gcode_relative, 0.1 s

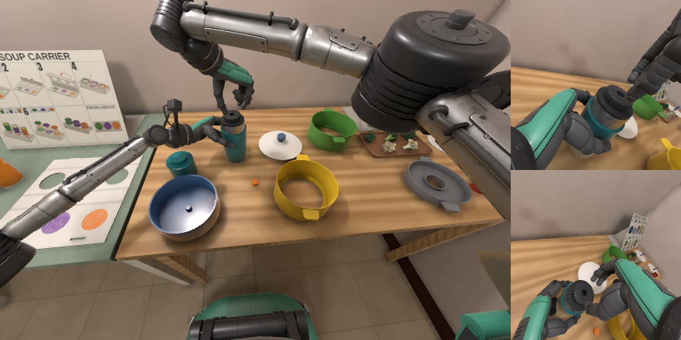R 604 14 200, 6 1 -100, 57 -82 3, 39, tips 15 18 124, 24 73 126, 6 73 125, -10 40 66, -21 39 59. L 612 24 90, -9 -88 -46, -99 11 -1, 72, tips 15 -3 124, 23 -90 126, 5 -90 126, -10 -43 56, -22 -42 51. Base. Head -5 39. Camera 170 -6 447, 64 -6 -77, -8 -100 2

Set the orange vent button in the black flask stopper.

T1 G91 G1 X-7.5 Y-3.6 Z-0.3 A0.7 B-3.3 C1.9 S18.6
T1 M100 (thumb) 0.2 13.4 -3.0
T1 M100 (index) -0.1 -6.9 -1.0
T1 M100 (middle) 0.0 -6.8 -2.0
T1 M100 (ring) 0.1 -0.1 -2.2
T1 M100 (little) -0.3 0.9 -2.4
T2 G91 G1 X0.0 Y0.0 Z0.0 A0.0 B0.0 C0.0 S57.4
